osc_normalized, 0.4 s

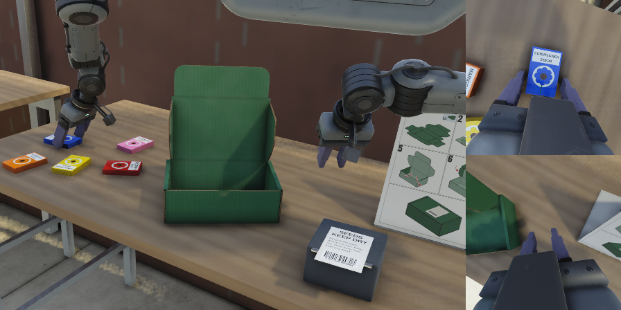R 274 22 141, 45 24 -86, 47 -88 0, 32. L 357 774 20, 3 47 -88, 100 -6 0, 74. Base. Camera -655 -110 525, 86 33 -39, 37 -93 5

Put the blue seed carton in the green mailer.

[0.000, 0.000, 0.000, 0.000, 0.000, 0.000, 0.33, 0.000, 0.000, 0.000, 0.000, 0.000, 0.000, -0.16, 0.000, 0.000, 0.000]
